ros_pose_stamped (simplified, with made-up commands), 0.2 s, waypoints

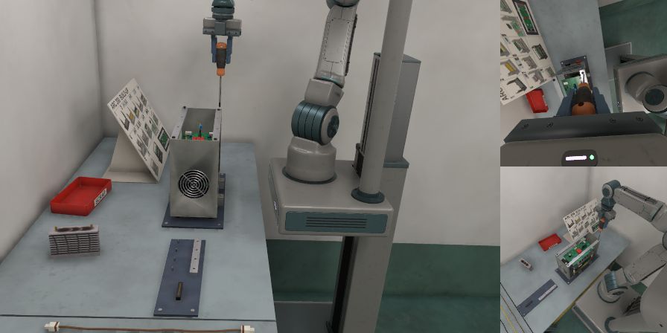R 337 -184 413, 0 0 -100, -99 16 0, 33. Base. Camera 320 1250 639, -6 -92 -38, -100 4 6
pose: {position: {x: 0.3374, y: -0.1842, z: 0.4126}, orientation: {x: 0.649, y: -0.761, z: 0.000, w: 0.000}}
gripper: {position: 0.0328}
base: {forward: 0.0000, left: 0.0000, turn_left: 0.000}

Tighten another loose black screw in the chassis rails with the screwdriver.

pose: {position: {x: 0.3374, y: -0.1843, z: 0.4127}, orientation: {x: 0.796, y: -0.606, z: 0.000, w: 0.000}}
gripper: {position: 0.0227}
base: {forward: 0.0001, left: -0.0001, turn_left: 0.000}
